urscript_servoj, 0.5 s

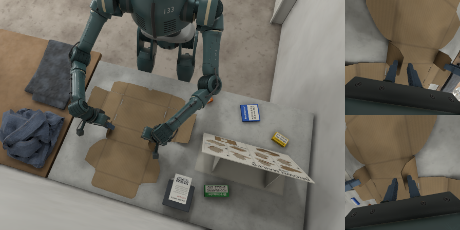R joints 54 24 -40 73 66 -95 36, 564 -146 882, 2 37 -93, -9 -92 -37, 26. L joints 64 13 -52 57 71 -89 29, 583 57 883, -4 -38 -92, -9 -92 38, 26. Torso joints 382. Base. Camera 807 235 1951, -32 -9 -94, -21 98 -2
servoj([0.9460, 0.4165, -0.6916, 1.2657, 1.1485, -1.6580, 0.6344]) # right
rq_move(195) # right
servoj([1.1215, 0.2215, -0.9075, 0.9985, 1.2413, -1.5608, 0.4985]) # left
rq_move(194) # left
set_torso([0.382])
set_base([0.000, 0.000, 0.0000])

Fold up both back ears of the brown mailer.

servoj([0.9164, 0.3145, -0.7544, 1.1713, 1.0855, -1.5457, 0.6361]) # right
servoj([1.0782, 0.1056, -0.9435, 0.8842, 1.1834, -1.4544, 0.4884]) # left
